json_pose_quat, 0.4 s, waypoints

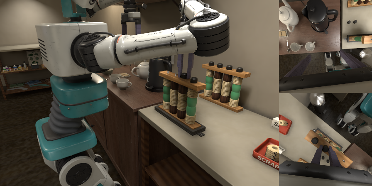R 412 -255 225, 0 0 -100, -42 91 0, 26. L 400 141 314, 0 0 -100, 0 -100 0, 128. Base. Camera -153 -771 443, 51 78 -37, 83 -56 -2
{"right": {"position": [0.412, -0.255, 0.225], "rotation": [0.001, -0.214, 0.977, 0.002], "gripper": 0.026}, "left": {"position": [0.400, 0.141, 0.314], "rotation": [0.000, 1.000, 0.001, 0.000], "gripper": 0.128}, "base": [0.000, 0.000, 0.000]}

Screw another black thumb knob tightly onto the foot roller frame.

{"right": {"position": [0.412, -0.255, 0.224], "rotation": [0.000, -0.195, 0.981, 0.002], "gripper": 0.000}}
